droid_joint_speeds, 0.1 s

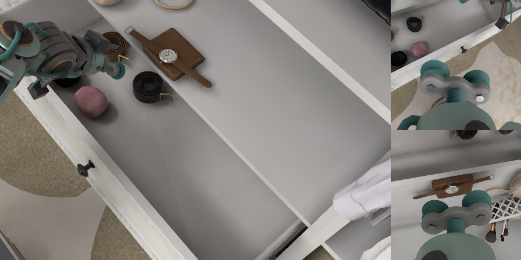R joints 151 16 37 102 34 -14 -13, 625 -139 403, 60 12 -79, -16 99 2, 40. L joints 146 40 92 114 64 -29 146, 433 82 556, 45 -53 -72, -69 -72 10, 40. Torso joints 616. Camera 346 -596 1134, 38 30 -88, 75 -66 10

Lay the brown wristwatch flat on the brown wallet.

done
